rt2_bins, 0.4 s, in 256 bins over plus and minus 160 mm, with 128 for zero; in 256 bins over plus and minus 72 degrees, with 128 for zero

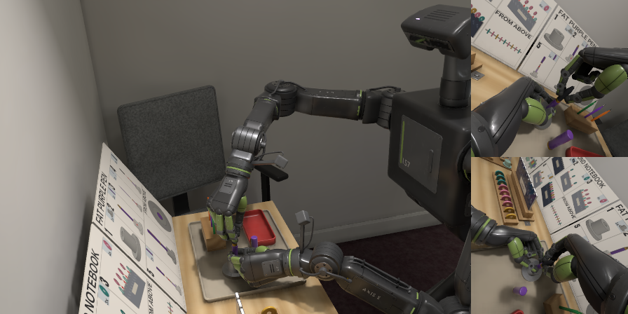R 558 -12 105, 0 1 -100, 72 69 0, 4, tips 15 36 124, 24 55 125, 6 54 124, -10 43 56, -22 42 51. L 554 -7 56, 34 -90 -28, -94 -35 -1, 0, tips 15 -39 123, 16 -60 125, 7 -45 63, -10 -43 56, -22 -42 51. Base. Camera 721 919 723, -17 -90 -41, -97 22 -7

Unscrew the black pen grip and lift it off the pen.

0 128 128 128 127 129 69 201 128 120 129 128 138 129 128 139 129 128 126 130 128 126 130 128 128 128 128 128 128 254 128 128 128 128 128 128 128 128 128 128 128 128 128 128 128 128 128 128
